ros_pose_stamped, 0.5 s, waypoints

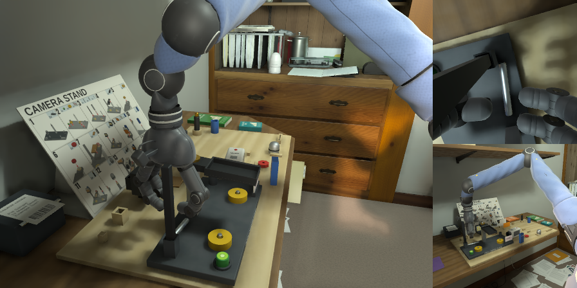R 688 -492 97, -2 3 -100, 38 -93 -3, 26, tips 0 -25 157, 15 24 159, -15 24 159. Base. Camera 913 -4 461, -51 -77 -39, -83 56 0
pose: {position: {x: 0.6877, y: -0.4915, z: 0.0966}, orientation: {x: -0.981, y: -0.192, z: 0.006, w: 0.014}}
gripper: {position: 0.0264}
thumb: {thumb_x: 0.0000, thumb_y: -0.0247, thumb_z: 0.1571}
index: {index_x: 0.0152, index_y: 0.0238, index_z: 0.1589}
middle: {middle_x: -0.0152, middle_y: 0.0245, middle_z: 0.1587}
base: {forward: 0.0000, left: 0.0000, turn_left: 0.000}

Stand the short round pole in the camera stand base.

pose: {position: {x: 0.6876, y: -0.4916, z: 0.0358}, orientation: {x: -0.981, y: -0.192, z: 0.005, w: 0.015}}
gripper: {position: 0.0261}
thumb: {thumb_x: 0.0000, thumb_y: -0.0251, thumb_z: 0.1586}
index: {index_x: 0.0152, index_y: 0.0234, index_z: 0.1599}
middle: {middle_x: -0.0152, middle_y: 0.0237, middle_z: 0.1596}
